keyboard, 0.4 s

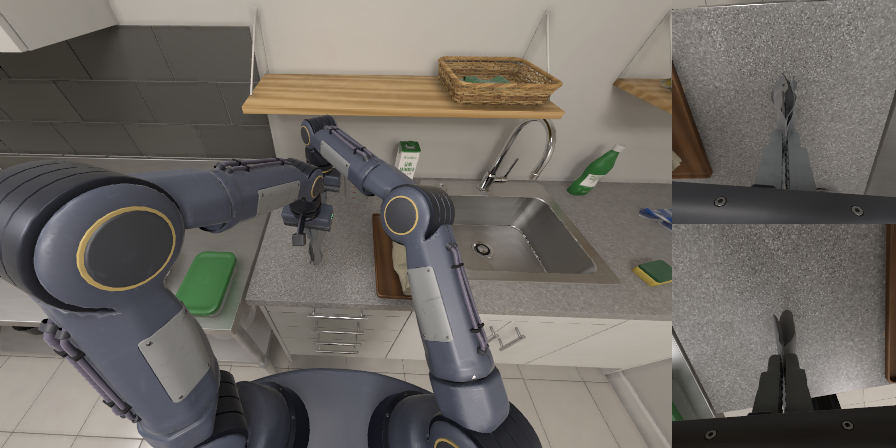R -45 502 526, -3 100 -6, 98 2 -18, 3. L -62 502 416, 2 98 21, -98 -1 17, 3. Base. Head 3 48. Camera 695, 0 74 67, 100 0 0

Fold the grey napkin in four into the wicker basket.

R> d3 r7 s3 e1 x1 L> r7 s2 e1 x3
